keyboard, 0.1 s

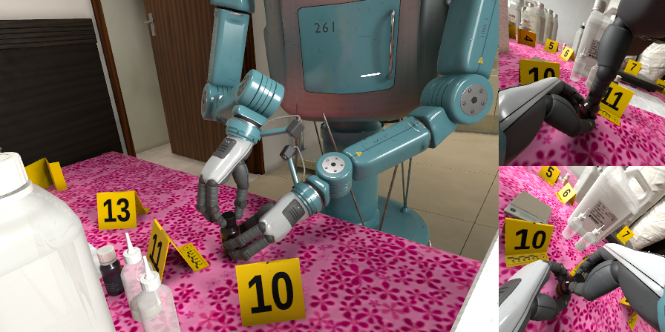R -63 283 509, -1 100 0, -78 0 -63, 16, tips 19 31 124, 20 64 125, 4 61 124. L -58 334 509, -85 50 19, 22 0 97, 27, tips 17 -26 124, 22 -68 125, 4 -67 125. Camera 363, -3 35 93, 100 9 0

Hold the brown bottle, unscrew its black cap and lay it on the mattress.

R> w1 q12 x15 L> x15
